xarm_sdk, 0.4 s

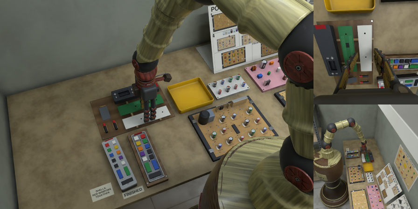R 445 -332 59, 0 0 -100, -56 83 0, 56. Base. Camera 290 287 957, 11 -59 -80, -98 -21 2
arm.set_servo_cartesian([444.8, -331.7, 58.8, 179.9, 0.2, -145.9])
arm.set_gripper_position(357)
base.move(0.0, 0.0, 0.0)

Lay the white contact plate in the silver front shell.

arm.set_servo_cartesian([445.1, -332.3, 47.1, 180.3, 0.1, -146.2])
base.move(0.3, -0.1, 0.0)
